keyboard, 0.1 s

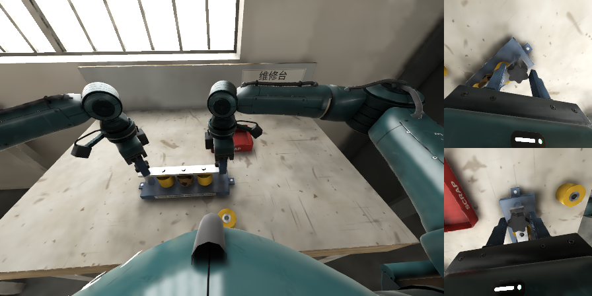R -2 356 294, -2 100 -1, 11 -1 -99, 49. L -242 353 280, 0 100 0, -65 0 76, 49. Base. Head -3 45. Camera 464, 0 70 71, 100 0 0

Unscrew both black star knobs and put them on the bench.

R> e13 L> e13
